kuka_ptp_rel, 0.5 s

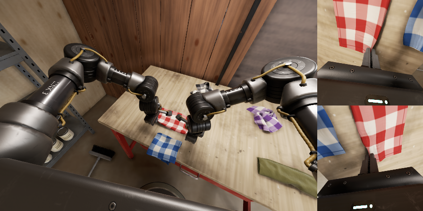R joints 91 7 -119 115 -72 -23 124, 443 -104 846, 24 -7 -97, 93 -26 25, 2. L joints 89 16 -114 107 -62 -22 73, 501 102 847, 25 -7 -97, -93 26 -26, 2. Torso joints 753. Base. Camera 125 15 1444, 63 12 -77, 18 -98 0

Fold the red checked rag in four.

R: PTP_REL {A1 -0.66, A2 -0.65, A3 -0.31, A4 0.58, A5 -0.35, A6 -0.84, A7 1.39}
R: GRIP(0.0)
L: PTP_REL {A1 -0.61, A2 0.28, A3 -0.33, A4 1.13, A5 -0.03, A6 -1.33, A7 0.68}
L: GRIP(0.0)
